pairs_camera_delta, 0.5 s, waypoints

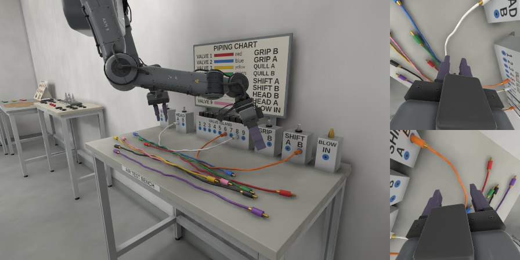R 212 47 761, 37 93 -3, -20 4 -98, 70. L -155 -60 1099, 14 91 39, 99 -15 1, 26. Base. Camera 344, -3 -96 -26

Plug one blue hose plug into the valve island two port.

R: position x=-70 y=+22 z=-12 rotation rx=+11.3 ry=+27.9 rz=+8.0 | L: position x=-108 y=+19 z=+84 rotation rx=-0.4 ry=-29.4 rz=+4.0 | base forward=+0 left=+0 turn_left=+0.0
